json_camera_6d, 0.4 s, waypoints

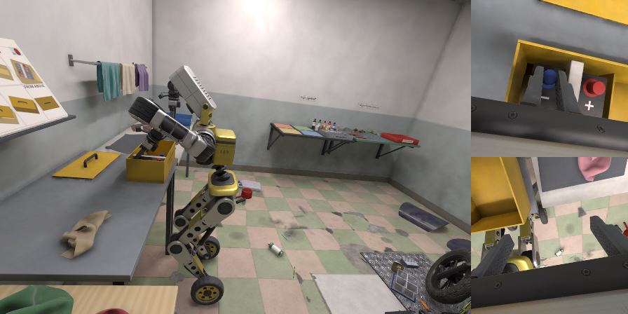R -419 -259 1440, -13 93 35, -13 -37 92, 110. L -509 -3 1121, -68 70 20, -10 -36 93, 18. Base. Camera 1400, 13 -93 -35
{"right": {"position": [-0.419, -0.259, 1.440], "rotation": [-0.982, -0.074, -0.171, -0.133, -0.365, 0.921], "gripper": 0.110}, "left": {"position": [-0.509, -0.003, 1.121], "rotation": [-0.722, -0.615, -0.317, -0.098, -0.363, 0.927], "gripper": 0.018}, "base": [0.000, 0.000, 0.000]}

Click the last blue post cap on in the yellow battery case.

{"right": {"position": [-0.419, -0.258, 1.439], "rotation": [-0.983, -0.074, -0.170, -0.132, -0.365, 0.921], "gripper": 0.110}, "left": {"position": [-0.510, 0.000, 1.122], "rotation": [-0.718, -0.618, -0.320, -0.097, -0.366, 0.926], "gripper": 0.000}, "base": [0.001, 0.000, 0.000]}
